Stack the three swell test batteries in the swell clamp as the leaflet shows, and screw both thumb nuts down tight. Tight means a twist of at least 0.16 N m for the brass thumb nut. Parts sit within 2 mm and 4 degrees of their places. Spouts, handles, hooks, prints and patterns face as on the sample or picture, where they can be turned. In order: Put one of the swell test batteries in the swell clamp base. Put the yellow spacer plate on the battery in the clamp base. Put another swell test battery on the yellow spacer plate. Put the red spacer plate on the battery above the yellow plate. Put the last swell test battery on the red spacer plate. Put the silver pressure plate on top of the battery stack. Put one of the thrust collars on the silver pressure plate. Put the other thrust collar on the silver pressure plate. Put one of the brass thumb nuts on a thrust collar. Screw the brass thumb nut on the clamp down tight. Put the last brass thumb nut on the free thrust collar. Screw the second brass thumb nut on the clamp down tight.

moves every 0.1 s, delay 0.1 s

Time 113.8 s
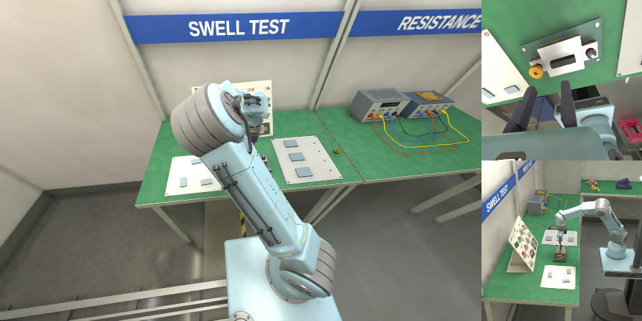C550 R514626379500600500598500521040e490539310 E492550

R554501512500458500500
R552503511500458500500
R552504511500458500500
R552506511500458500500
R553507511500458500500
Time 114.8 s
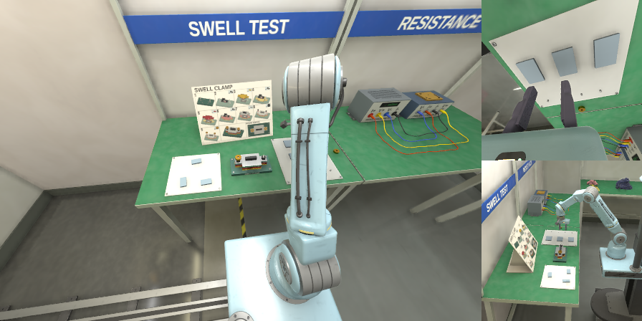C550 R569632391500600500486500599040e532537330 E492550

R553510511500458500500
R552509511500459500500
R551509510501459500500
R552510510501458500500
R551510511501459499500
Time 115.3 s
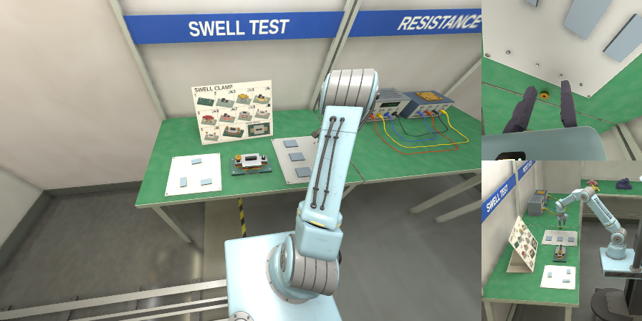C550 R597637397499600500420500560040e556545337 E492550

R551511511501459499500
R545515509500464500500
R538519508500470500500
R522519506500481500500
R507514502
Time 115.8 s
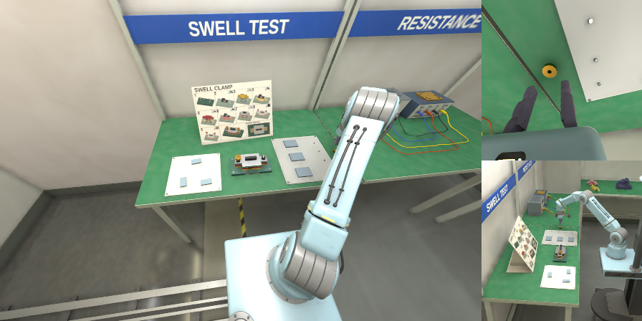C550 R621645402499600500400499499040e578558341 E492550

R500509500
R499506500
hold
hold
hold
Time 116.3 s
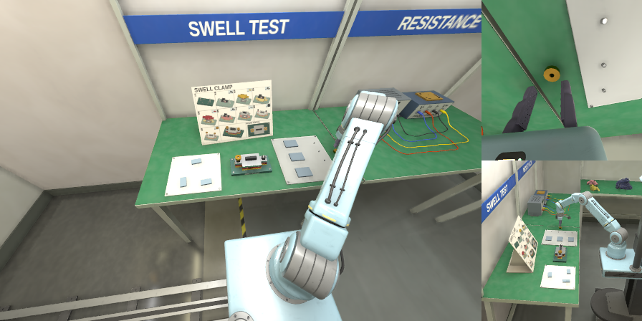C550 R622648403500600500400500496040e581561343 E492550

hold
R500500500500499500500
hold
hold
R500511499500499500500
R500521499500497499500
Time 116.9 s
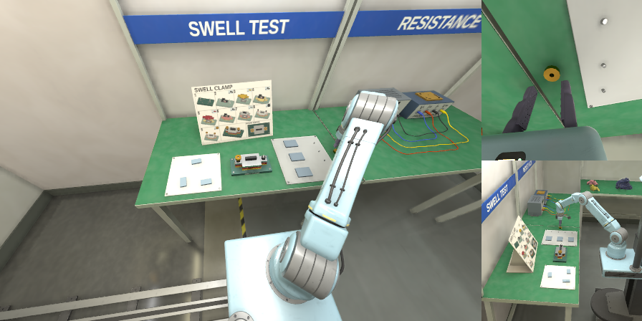C550 R622649403500600500400500495040e581561343 E492550

R500523499
R500516500
R502510500
R503506501500500500479
R502502500
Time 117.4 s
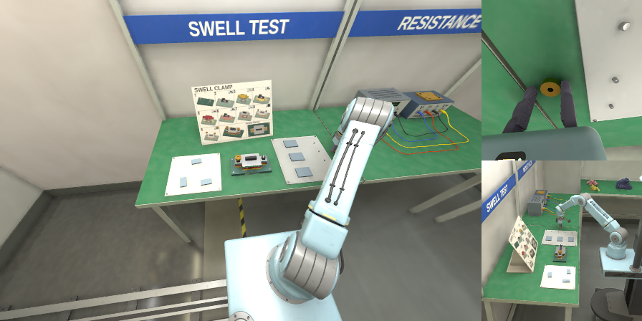C550 R623658403500600500400500493040e583566345 E492550

R501500500500499500500
hold
R500500500
hold
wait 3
R496484499500497500500
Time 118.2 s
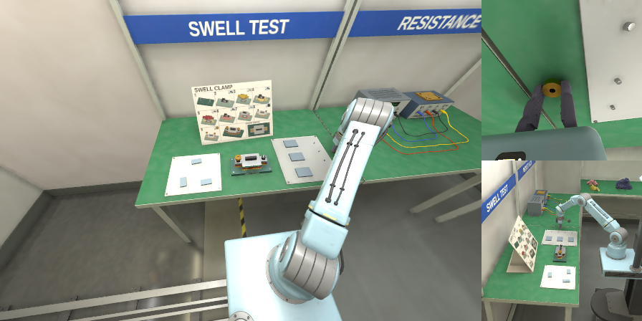C550 R623658403501600500400501492027e583566345 E492550

R490470497500492500500
R473471493500479500500
R456481490500465501500
R447487488500459501500
R447489487500457500500
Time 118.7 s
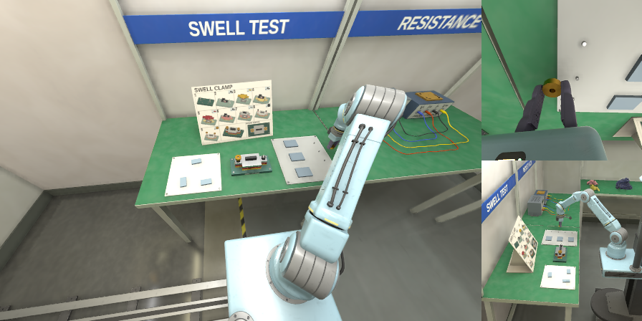C550 R606646398500600500415500448027e576551337 E492550

R447491488500457500500
R446490488500457500500
R446490487500458500500
R446490487499457500500
R446490487499456500500
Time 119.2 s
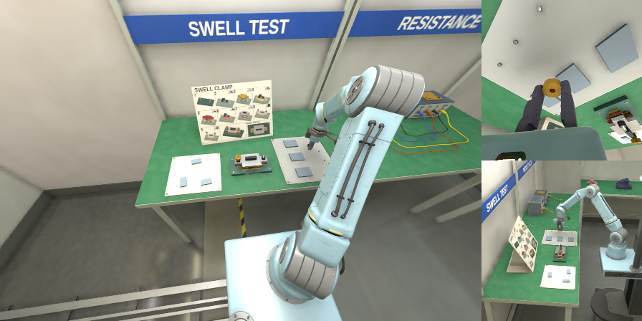C550 R580642392500600500472500404027e569541329 E492550

R448491487500458500500
R448491487500458501500
R445490488500457501500
R446491488500458500500
R447491488500458500500
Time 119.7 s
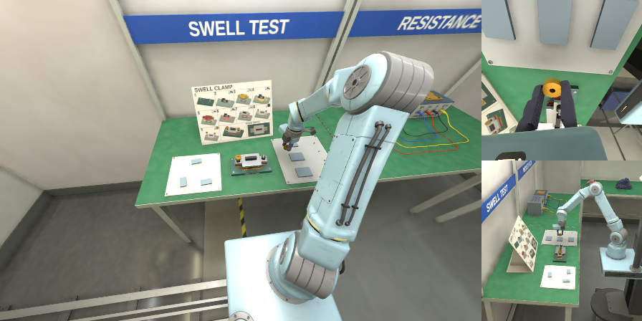C550 R551637385500600500550500414027e561534323 E492550

R450493488500459500500
R456497490500464500500
R469503493500476501500
R483507496499487501500
R494507499
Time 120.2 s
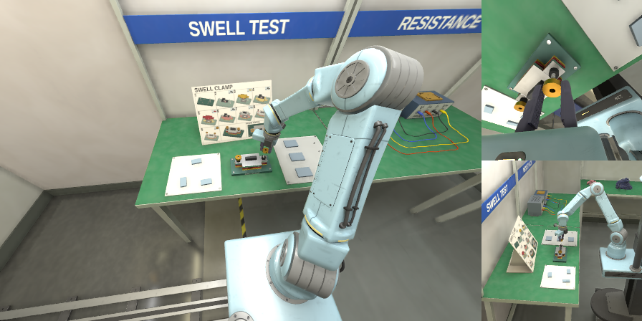C550 R528636379500600500592500461027e554532322 E492550

R499505500500499500500
hold
hold
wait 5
R500504500
R501507500
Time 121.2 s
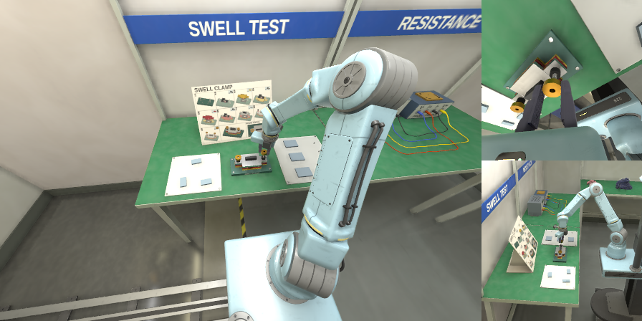C550 R528637379500600500592500461027e554533323 E492550

R501508500
R500506500
hold
R500501500
hold
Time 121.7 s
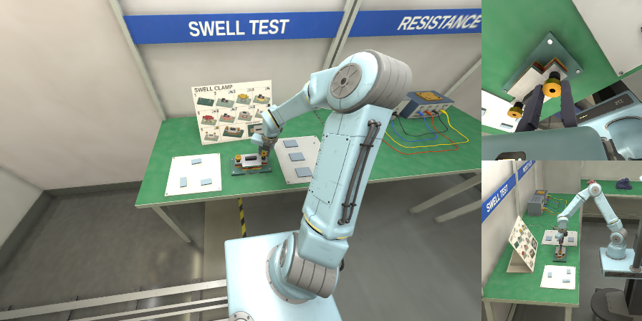C550 R528640379500600500592500461027e555534325 E492550

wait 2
R500501499
R500502499
R500503500
R500502500500502500500
R500501499500513500500
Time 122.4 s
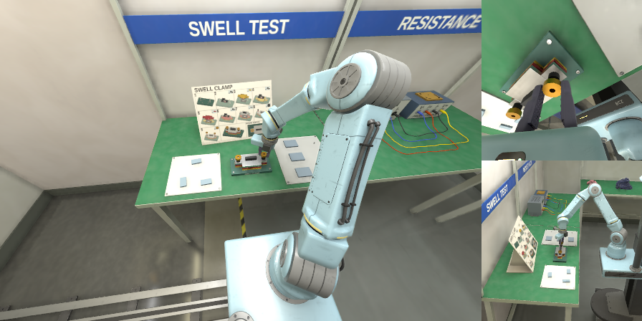C550 R528641379500600500592500461027e554535325 E492550

R499501497500526500500
R497501496500540500500
R496501496500550499500
R495501497500554499500
R494501498500555500500
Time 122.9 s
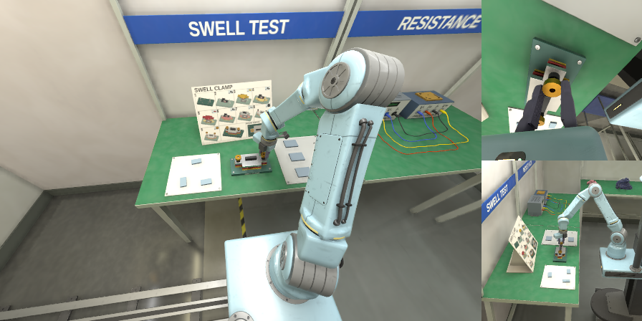C550 R526641377500600500557500418027e549533324 E492550

R494501499500554500500
R494501500499556500500
R494501502499555500500
R495501503500555499500
R495501504500555499500
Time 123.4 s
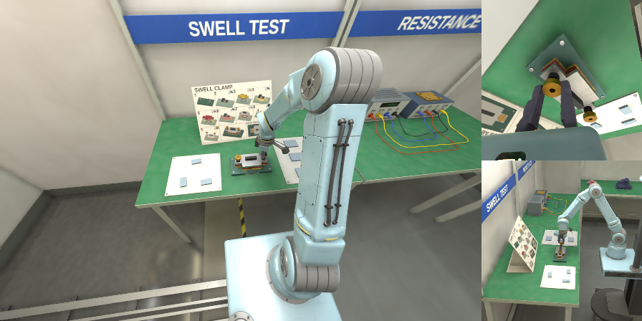C550 R523641377500600500458500409027e539532323 E492550

R496501505499555500500e478502501
R497501506500556500500
R499501506500555500500
R500501506500555500500
R501501507500556500500
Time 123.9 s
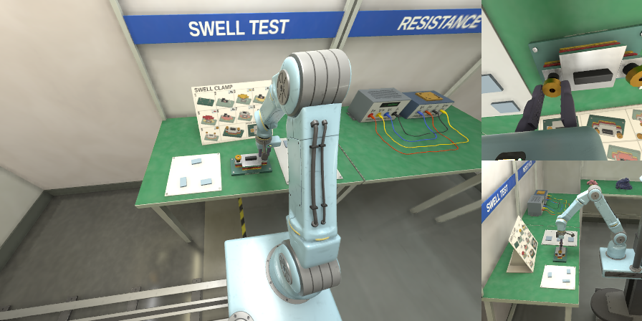C550 R521641380500600500400500500027e526533323 E492550

R503501506500556500500
R504501506500556500500
R505501505500555500500
R506501504500556500500
R506501503500555500500
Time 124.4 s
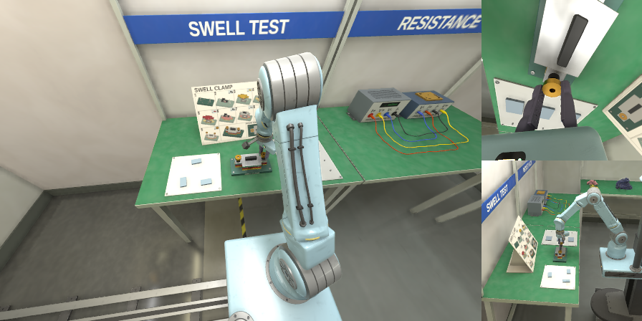C550 R523642383499600500450500587027e517535324 E492550

R507501501500554500500
R507501500500555500500
R507501499500555500500
R506501497500556500500
R506500496500555500500
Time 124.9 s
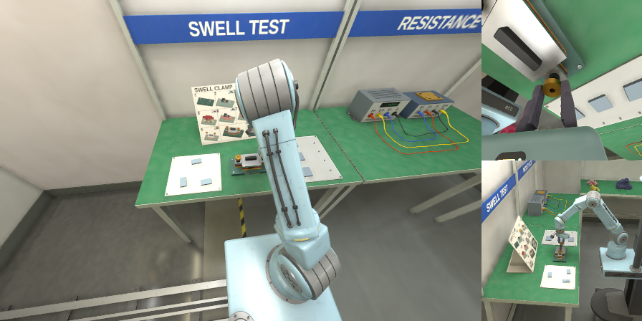C550 R526642383499600500549500587027e506539323 E492550

R505500495500556500500
R504500495500555500500
R502500494500556500500
R501500494500553500500
R500500495500545499500
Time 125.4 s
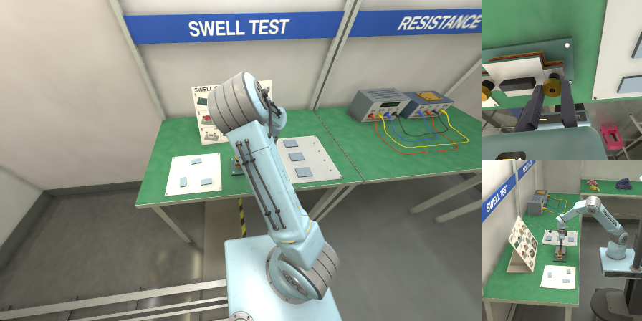C550 R528642380500600501600500502027e493545322 E492550

R500500497500534499513
R500500498500519500500
hold
hold
hold
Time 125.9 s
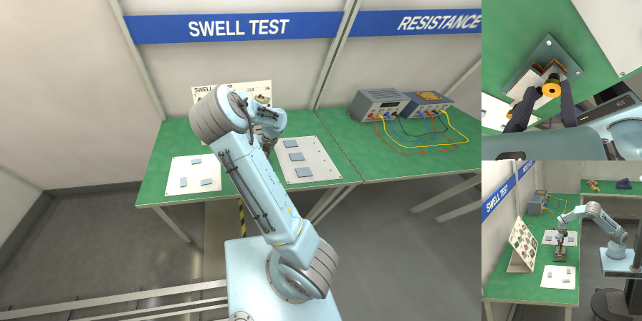C550 R528642379500600501592500460040e487549322 E492550

R503501501500487500500
R506501503500472500500
R505500506500459500500
R501500508500450500500
R498500508500446500500
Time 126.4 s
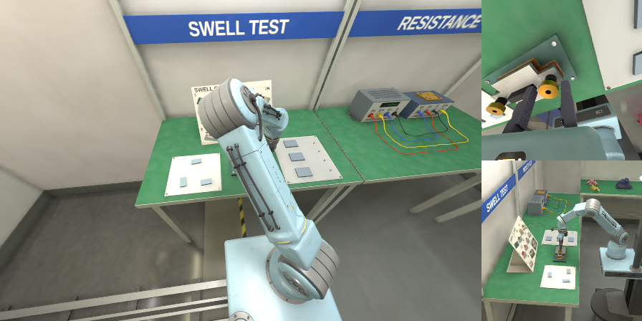C550 R529642380500600501600500507040e497544323 E492550

R497499508500445500500
R495499508500444500500
R493500507500445500500
R491500505500444500500
R491500503500445500500
